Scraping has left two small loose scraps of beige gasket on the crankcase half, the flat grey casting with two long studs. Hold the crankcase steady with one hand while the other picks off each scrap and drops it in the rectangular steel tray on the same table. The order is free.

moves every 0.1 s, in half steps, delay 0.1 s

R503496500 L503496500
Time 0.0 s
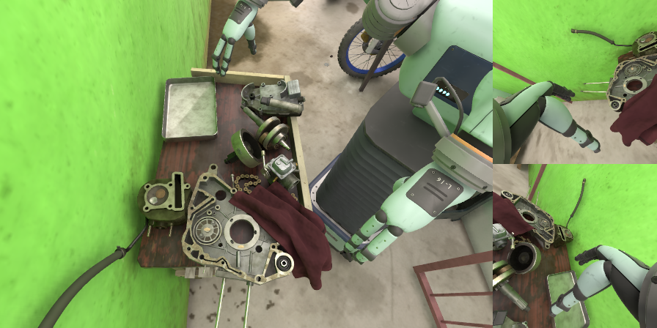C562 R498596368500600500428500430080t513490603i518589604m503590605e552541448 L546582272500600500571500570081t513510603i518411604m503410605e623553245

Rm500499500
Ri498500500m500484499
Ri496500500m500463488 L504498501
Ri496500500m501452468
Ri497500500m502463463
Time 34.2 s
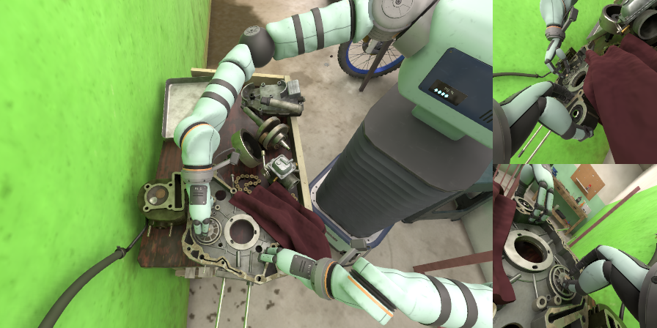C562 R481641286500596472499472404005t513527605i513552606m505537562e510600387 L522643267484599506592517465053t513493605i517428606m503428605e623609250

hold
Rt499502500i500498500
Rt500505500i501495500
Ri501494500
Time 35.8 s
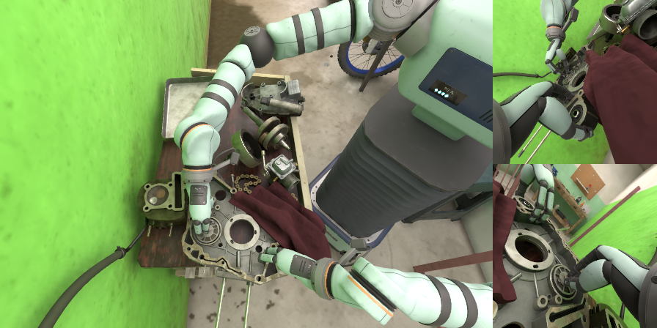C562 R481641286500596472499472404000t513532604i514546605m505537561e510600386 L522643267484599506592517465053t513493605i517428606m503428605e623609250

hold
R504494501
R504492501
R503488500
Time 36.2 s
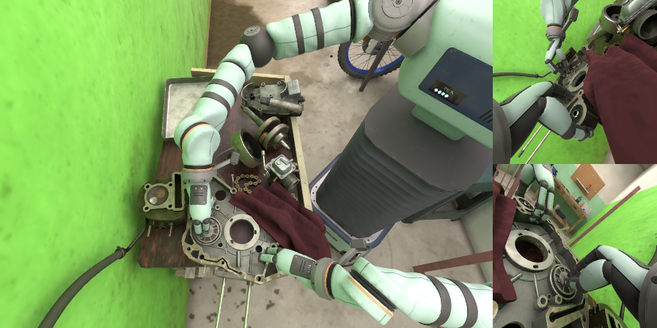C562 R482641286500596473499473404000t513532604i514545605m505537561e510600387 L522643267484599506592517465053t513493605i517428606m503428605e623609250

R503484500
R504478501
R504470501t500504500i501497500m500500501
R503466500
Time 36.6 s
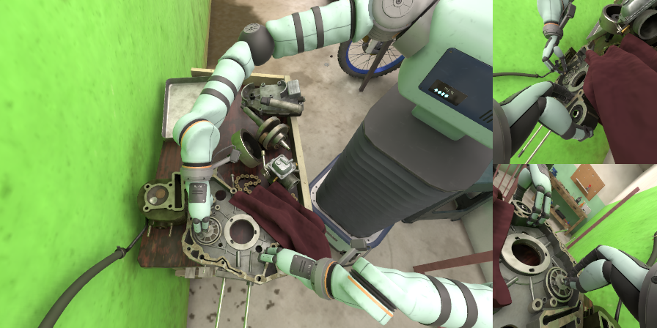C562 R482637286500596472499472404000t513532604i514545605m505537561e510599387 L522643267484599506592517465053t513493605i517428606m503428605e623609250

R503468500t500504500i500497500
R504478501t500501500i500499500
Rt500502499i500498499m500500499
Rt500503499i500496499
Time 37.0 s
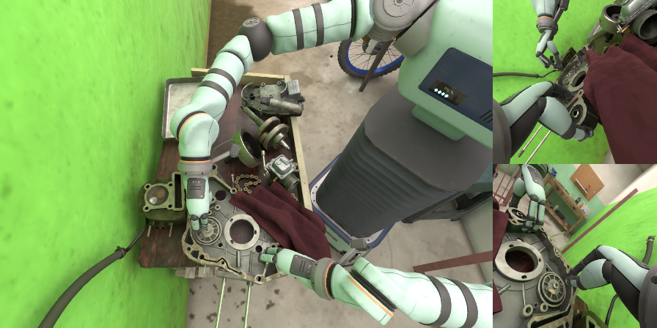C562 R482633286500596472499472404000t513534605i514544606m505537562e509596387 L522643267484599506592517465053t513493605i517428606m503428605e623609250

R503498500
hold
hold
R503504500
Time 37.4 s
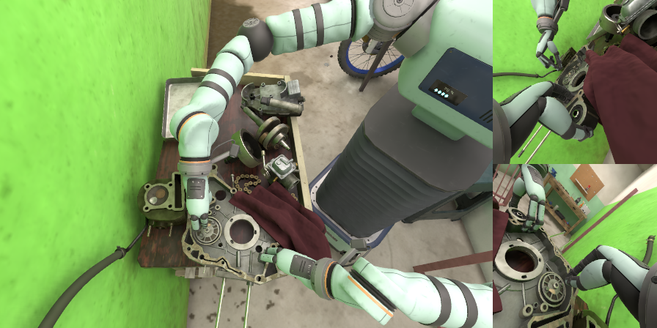C562 R481633286500596472499472404000t513533605i514543605m505537561e509596387 L522643267484599506592517465053t513493605i517428606m503428605e623609250

R501512498t500502500i500499500
R503516497t500498500i499504500
R503516497t500494500i499508500m500500501
R500514497t500494499i498511500
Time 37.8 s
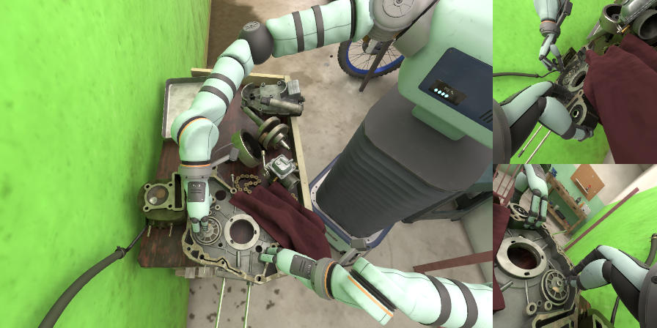C562 R481636285500596472499472404000t512532605i514544606m505537561e510597387 L522643267484599506592517465053t513493605i517428606m503428605e623609250

R501512498i499508500
R503506500i499504500
hold
hold
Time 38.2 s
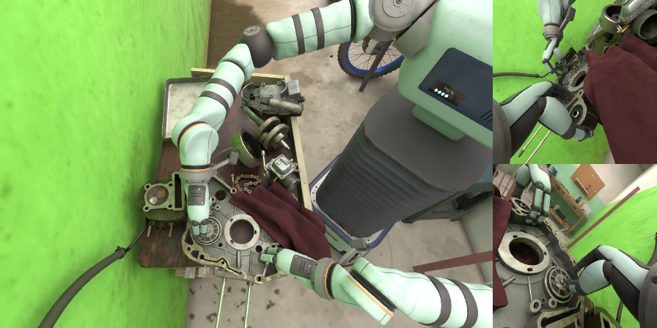C562 R481639285500596472499472404004t512527604i513552606m505537562e510599386 L522643267484599506592517465053t513493605i517428606m503428605e623609250

hold
hold
R503496500
R503498500
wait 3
R504500501
R504504501
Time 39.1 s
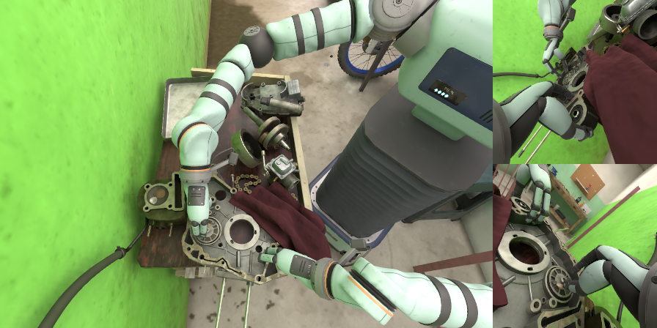C562 R481639285500596472499472404005t512527604i513552606m505537562e510599385 L522643267484599506592517465053t513493605i517428606m503428605e623609250

R503504500
R503502500
R502502501500506500500t500498501
R500502503500514500500 L503496500500500500500
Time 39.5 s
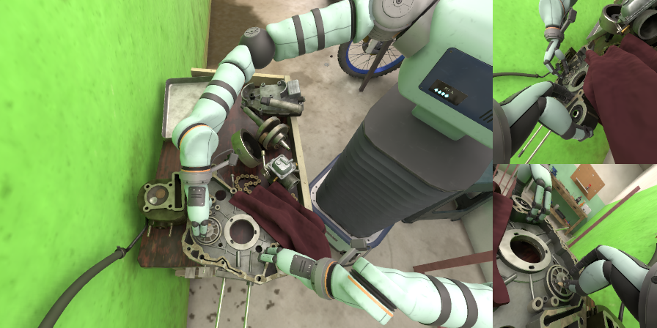C562 R481640285500596472499472404004t512528604i513552606m505537562e510600385 L522643267484599506592517465053t513493605i517428606m503428605e623609250

R499500504502522501500
R496500505502528501500t501495501
R496498505500528500500
R496498505498526499500t500494501e506518505
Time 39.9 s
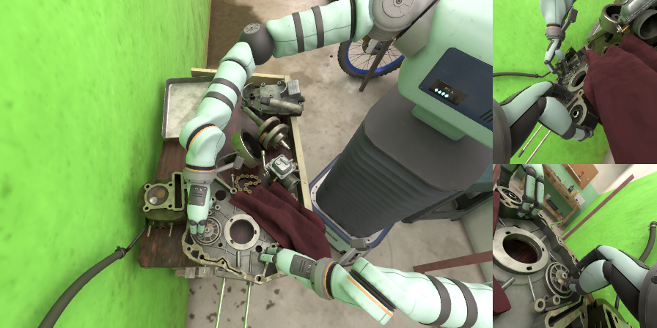C562 R479641286495596473484473405002t513529604i513552606m505537562e510599388 L522643267484599506592517465052t513493605i517428606m503428605e623609250

R497494503499516502500e508526499
R500488503502506501500t499495501
R503480503510504498500e500498484
R505474504521504494500t499501500e498490472
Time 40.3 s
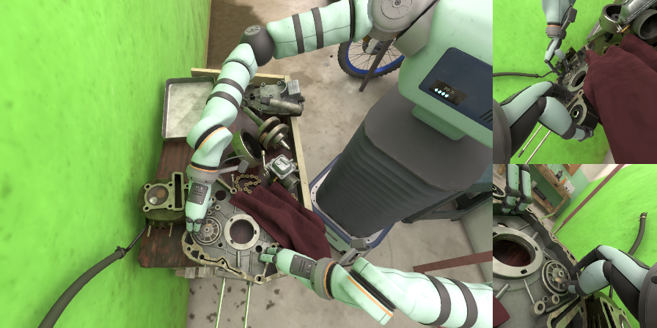C562 R478640286492596474473473408006t513525605i513552606m505537562e511601389 L522643267484599506592517465052t513493605i517428606m503428605e623609250

R506470502528504492500t500503500e496480462
R507474504529504491500
R509480505526504491500
R510484503522502493500
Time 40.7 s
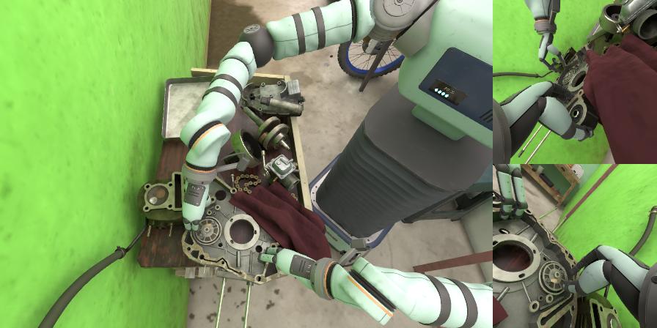C562 R479636287497599490469489405006t513525605i513552606m505537562e510597383 L522643267484599506592517465052t513493605i517428606m503428605e623609250

R509490502514500496500
hold
hold
R502504501507498498500
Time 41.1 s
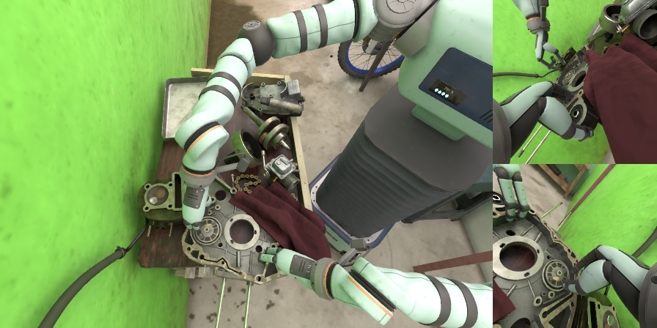C562 R480634289501600503468503405005t513527605i513552606m505537562e509592379 L522643267484599506592517465052t513493605i518428606m503428605e623609250

R500512503514496496500
R502516504
R500520506503500500500
R502520504
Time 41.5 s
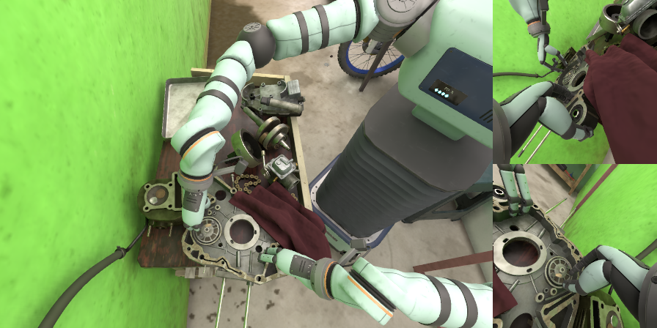C562 R480637289503600509470510405005t513527605i513552606m505537562e509592377 L522643267484599506592517465052t513493605i518428606m503428605e623609250

R503516503
R503508503
R503502503
R504500501
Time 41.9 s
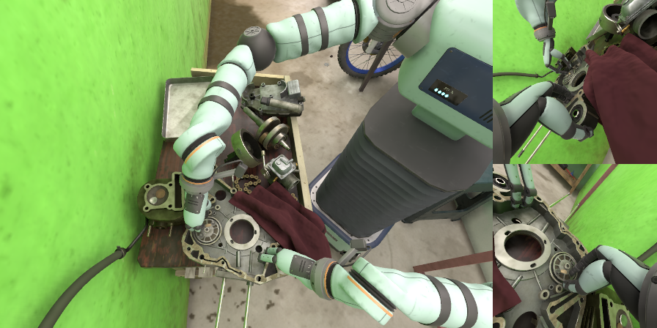C562 R480641290503599510470510405005t513527605i513552606m505537562e510594377 L522643267484599506592517465052t513493605i518428606m503428605e623609250

hold
Ri500500499
hold
hold
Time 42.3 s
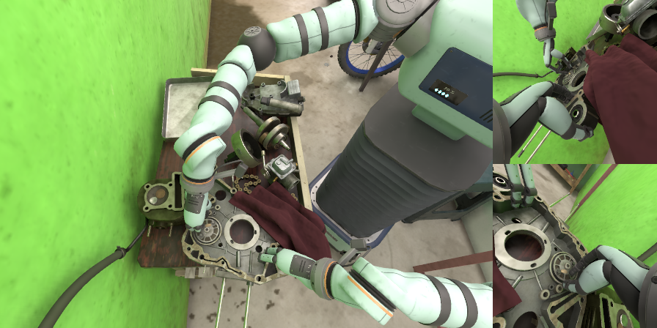C562 R480641290503600510470510405005t513527605i513552605m505537562e510594377 L522643267484599506592517465052t513493605i518428606m503428605e623609250

R503500503
R505502504t500499499
R508502507
R509502505
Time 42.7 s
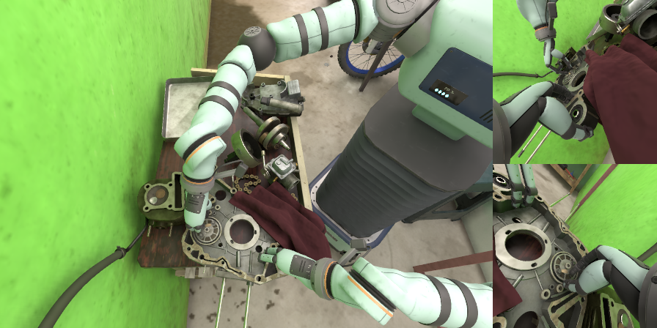C562 R480641290503600509470510405004t513528604i513552605m505537562e510594377 L522643267484599506592517465052t513493605i518428606m503428605e623609250

R509502505i500501501
R509502505t499497501i500501501
R510502503
R511502502
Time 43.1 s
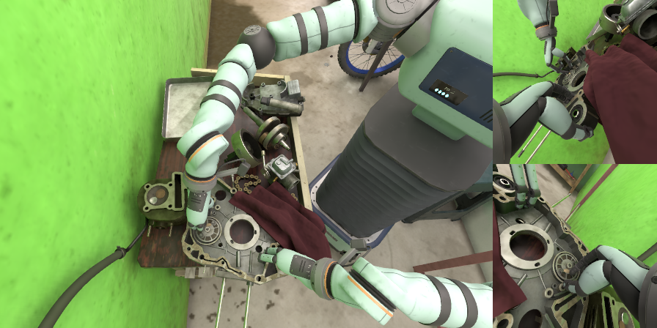C562 R481641291503600509469510405005t513527604i513552605m505537562e510595379 L522643267484599506592517465052t513493605i517428606m503428605e623609250

R510504501
R511504499t500501500
hold
Ri500499500
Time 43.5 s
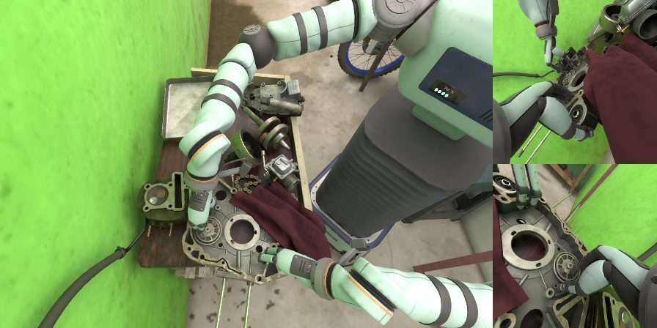C562 R481641291502600509469509405007t512526604i513553606m505537562e510595379 L522643267484599506592517465053t513493605i517428605m503428605e623609250

L502496501
Ri500498500
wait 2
R504502501t501501500
R502502501
R502500501
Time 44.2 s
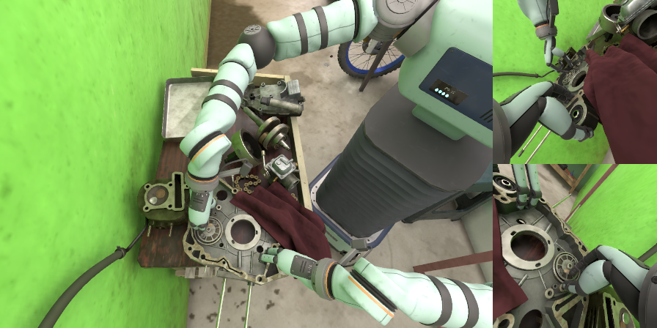C562 R482641291502600509469510405005t512526604i513552606m505537562e510595379 L523643267484599506592517465053t513493604i518428605m503428605e623609250

R502500501
R503498503
hold
R505500504t499500500i500500499
R507500504
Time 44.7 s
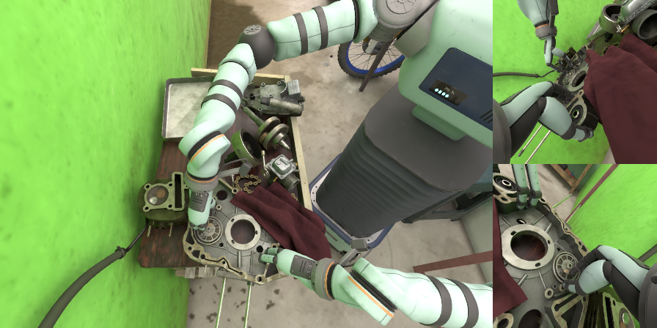C562 R482641291503599510470510405005t513527604i513552606m505537562e510595379 L523643267484599506592517465053t512493604i518428605m503428605e623609250

hold
hold
R504498501t500499500i501497499
hold
hold
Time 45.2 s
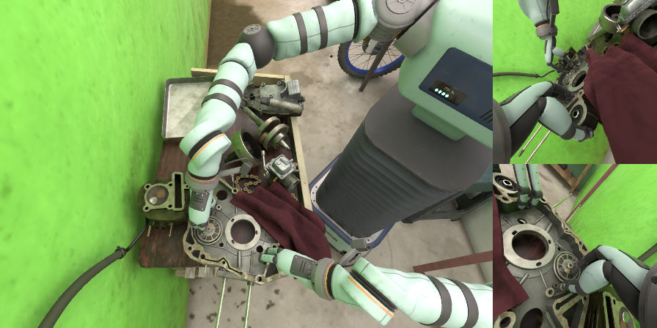C562 R482641291503599510469510405006t513527604i513554605m505537562e510595379 L523643267484599506592517465053t512493604i518429605m503428605e623609250

R503492500500498500500i501496500
R501488498496496502500
R503484497486488504500i501496500 Lt503477497i499512499m500507499
R507484495476478506500
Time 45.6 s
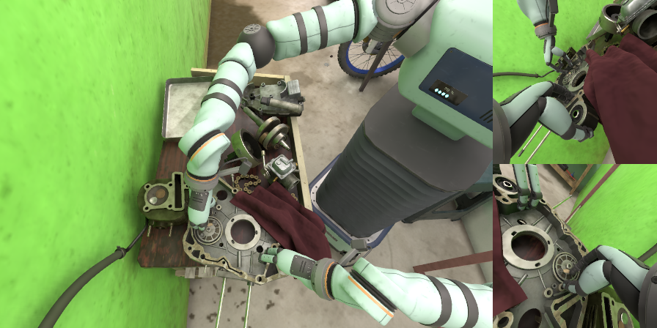C562 R482640291502600509471509405005t513526604i513552605m505537562e510594380 L523643267484599506592517465053t512493604i518428605m503428605e623609250

R508488494472474505500i499500500
R508492491473474503500i499502500
R506496490473474503500
R508498488472474502500
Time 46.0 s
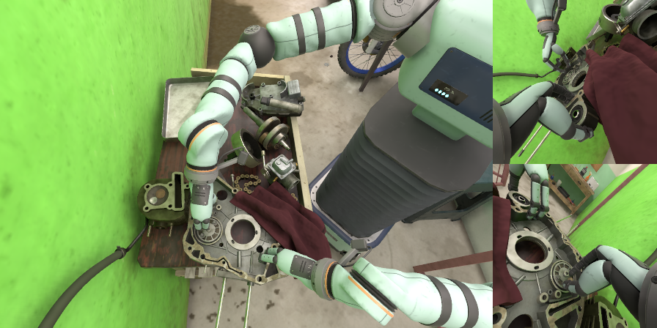C562 R483638289499599490488490401005t513526604i513550605m505537562e510599385 L523643267484599506592517465053t513493604i517428605m503428605e623609250

R506502490474474499500
R504504493477474499500
R505504494486476498500
R505502497494480500500
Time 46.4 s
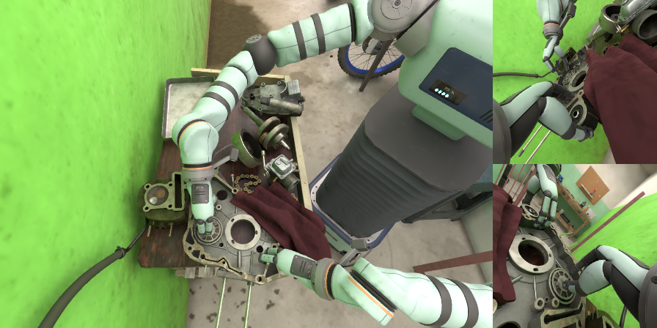C562 R483639286503596471508471405005t513526604i513552605m505537562e512605385 L523643267484599506592517465053t513493604i517428605m503428605e623609250

R504500498499488502500
hold
hold
hold
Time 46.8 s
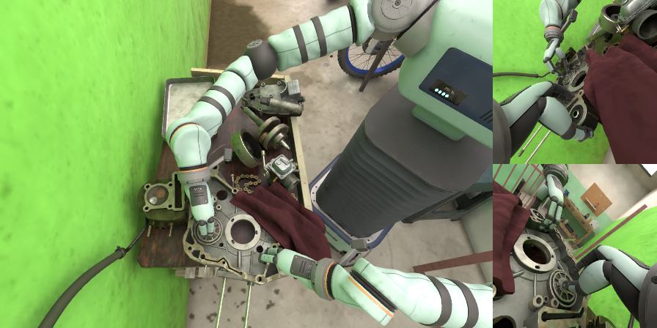C562 R484640285505595469517469407005t513526604i513552605m505537562e513606382 L523643267484599506592517465053t513493604i517428605m503428605e623609250

hold
R502498501
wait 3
R502490501510504501500
R500480500520510501500
R493476499524516502500
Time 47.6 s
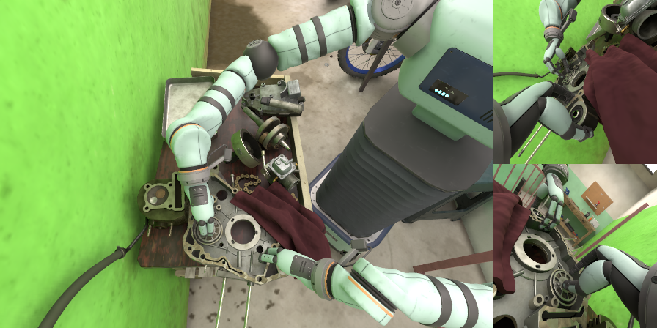C562 R484639285505596472516472405005t513526604i513552605m505537562e512605382 L523643267484599506592517465053t513493604i517429605m503428605e623609250

R487478500529518504500
R484482500531518503500
R484486500529518504500
R492490501517510502500
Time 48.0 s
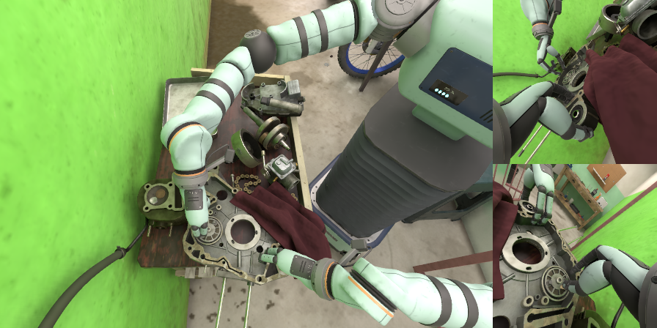C562 R481636285501599489506489401005t513526604i513552605m505537562e510596377 L523643267484599506592517465053t513493604i517428605m503428605e623609250

hold
hold
hold
Ri500502501
Rt500492502i499511502
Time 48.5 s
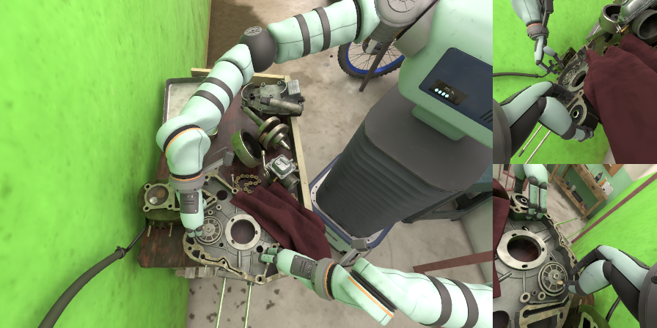C562 R479635286500600500499500400005t513526604i513552605m505537562e510593374 L523643267484599506592517465053t513493604i517428605m503428605e623609250

Rt500479502i499524501
Rt500470500i499530499
Rt500471497i500527497
Rt500480497i501516497
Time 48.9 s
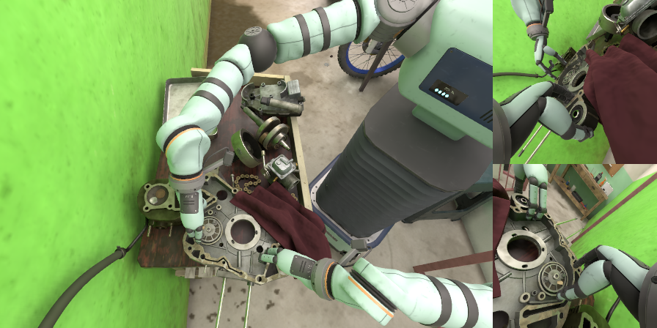C562 R479635286500600500499500400041t512504606i512578607m505537562e510593374 L523643267484599506592517465053t513493604i517428605m503428605e623609250

hold
hold
hold
R502496501500506500500t500508500i500495501
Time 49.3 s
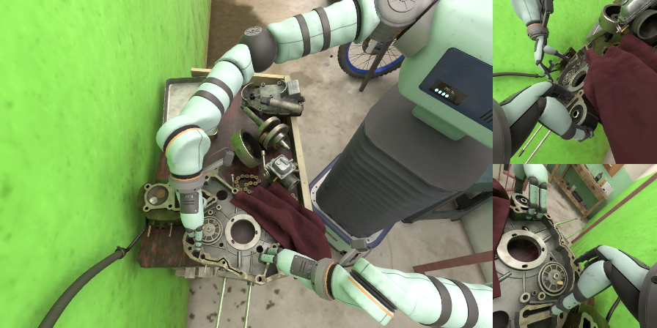C562 R479635286500600500499500400060t512490603i513589604m505537562e510593374 L523643267484599506592517465053t513493604i517428605m503428605e623609250

R502496501502508501500t501513496i500490498
R502496501502508501500t500516490i500488494
R502496501500510500500t500513487i500487487
R500498503500510500500t500511490i500489489
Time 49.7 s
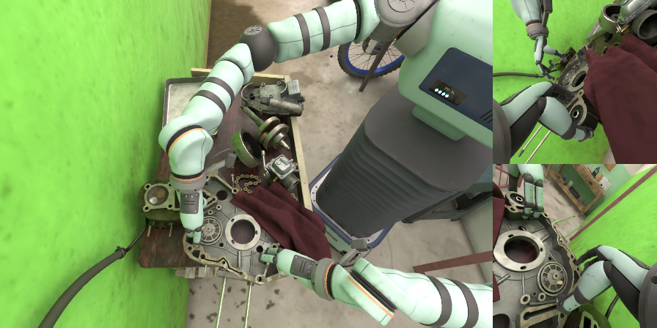C562 R479635286500600500494500400039t513505598i513576601m505537562e510593375 L523643267484599506592517465053t513493604i517428605m503428605e623609250

R500498503500510500500t501511495i501490493
R502496501501510498500t501510498i501490498
R502496501503508500500t501511499i501490499
R500498500502508501500t501509500i501488500
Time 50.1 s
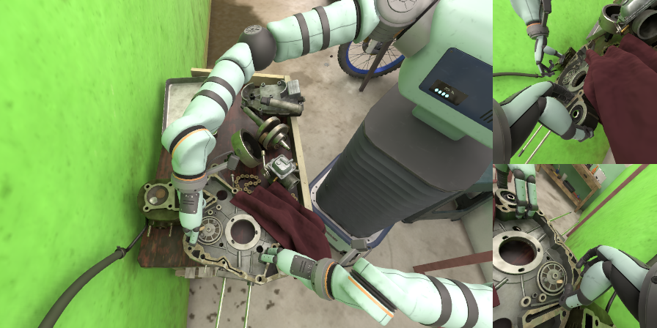C562 R479635286500600501486501401020t514517591i514563592m505537562e510593376 L523643267484599506592517465053t513493604i517428605m503428605e623609250

R500498500500510500500i502489500
R502498501500510500500i501495500
R500498503500508500500t500505500i500496500
R500498503500508500500t500499499i500498499
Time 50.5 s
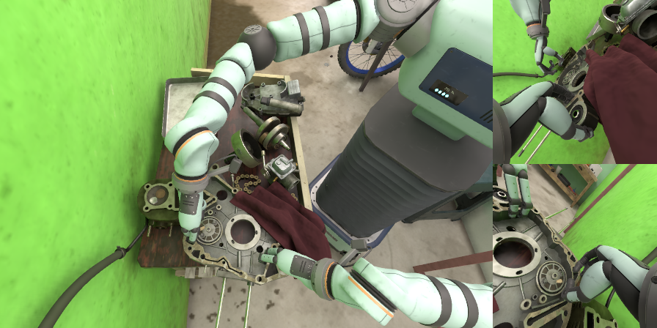C562 R478635286500600502479502402007t515525591i515552592m505537562e510592376 L523643267484599506592517465053t513493604i517428605m503428605e623609250

R502498501502510501500t500502497i501491496m500500499
R502498501502510501500t500500499i500499500m500500501
R500498500500508500500t500503501m500500501
R500500500500508500500t500500501i500501501m500500501
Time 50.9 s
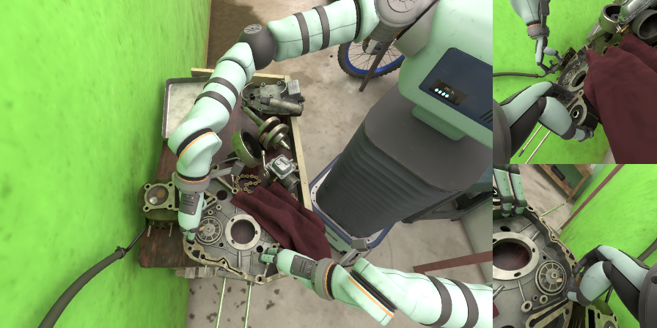C562 R478636286500600502473502404002t514527589i516547590m505537562e510592376 L523643267484599506592517465053t513493604i517428605m503428605e623609250

R502502501501510498500t501506498i501494497m500500498
R502502501501510498500t500501500i500499500m500500499
R502500501500508500500i499502501
R502500501502506501500m500500501
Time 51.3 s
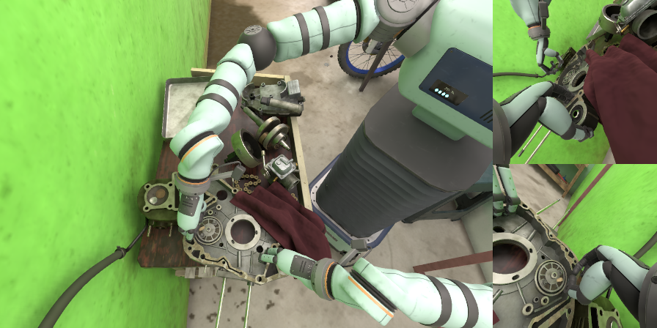C562 R477637286501600503467503406000t515530589i516546590m506537561e510593376 L523643267484599506592517465053t513493604i517428605m503428605e623609250

R502502501502504501500
R502504501
R502504501500502500500i500501500
R502504501
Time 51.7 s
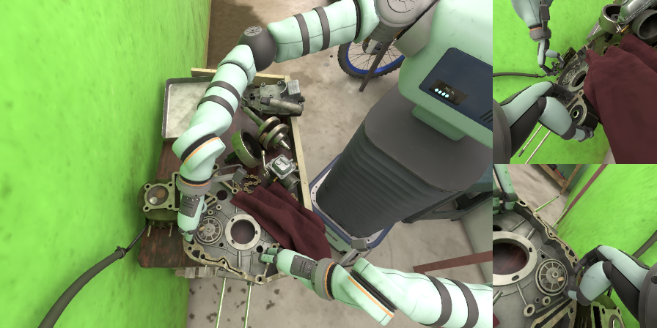C562 R477638286501600503464504407002t515529590i515549592m506537562e510593376 L523643267484599506592517465053t513493604i517428605m503428605e623609250

R503504503
R503504503
R502504501
R503502500
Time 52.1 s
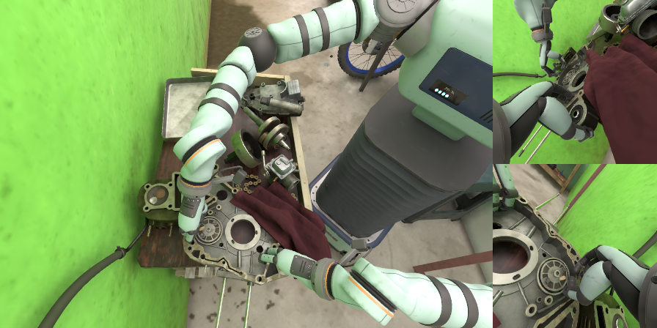C562 R477640286501600504463504407002t515528590i515550591m506537562e510594376 L523643267484599506592517465053t513493604i517428605m503428605e623609250

hold
hold
hold
R504492511499498502500
R507490519497496500500
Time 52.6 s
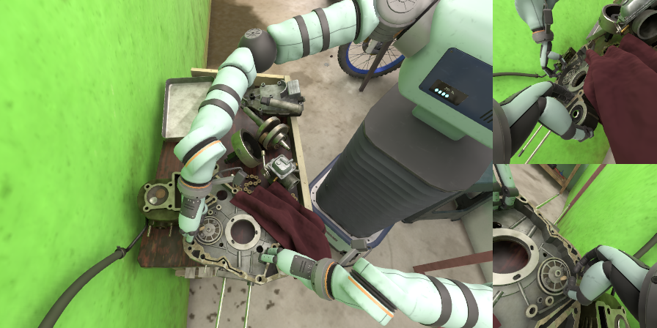C562 R477640286501600504463504407002t515528590i515550591m506537562e510594375 L523643267484599506592517465053t513493604i517428605m503428605e623609250

R507488522497496500500
R506490518499496502500
R504494511
R505496504500498500500
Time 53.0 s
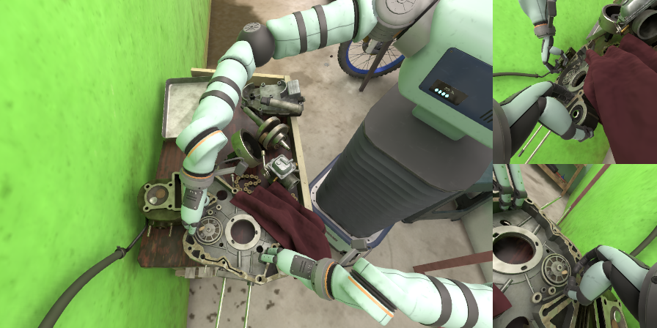C562 R478639290500600502466502406002t515528590i515550591m506537562e509594381 L523643267484599506592517465053t513493604i517428605m503428605e623609250

hold
hold
Ri502494501
Ri502498503
Ri502503504
